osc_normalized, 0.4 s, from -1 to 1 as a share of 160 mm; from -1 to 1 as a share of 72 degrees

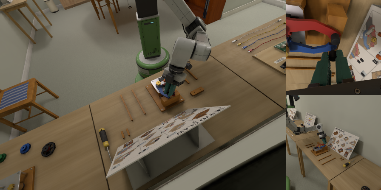R 778 -8 113, 25 -31 -92, 78 63 0, 15. Base. Camera 1150 -99 648, -58 -6 -81, 11 98 -15

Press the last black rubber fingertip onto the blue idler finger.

[-0.004, -0.001, -0.060, -0.006, 0.005, -0.001, 1.00, 0.000, 0.000, 0.000]
